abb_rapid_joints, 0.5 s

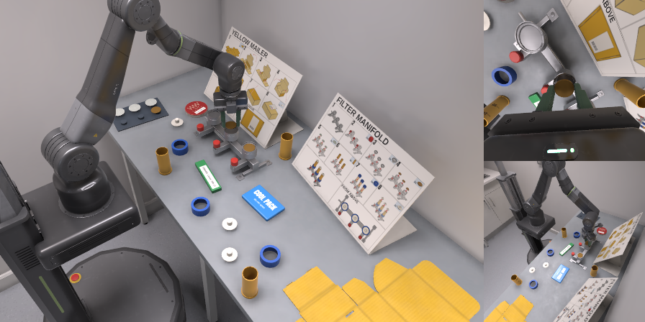R joints -7 46 82 0 52 -54, 592 0 122, 0 0 -100, 87 -49 0, 39. Torso joints 490. Base. Camera -38 -951 1087, 41 57 -71, 82 -58 0
MoveAbsJ [-7.1,45.6,82.2,0.0,52.2,-53.6], vmax, fine, tool0;
g_MoveTo 38.7;
Set_torso [489.7];
Set_base [0.0,0.0,0.0];

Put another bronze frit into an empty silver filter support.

MoveAbsJ [-7.2,46.8,82.2,0.0,51.0,-53.6], vmax, fine, tool0;
g_MoveTo 36.3;
Set_base [-0.1,-0.1,0.0];
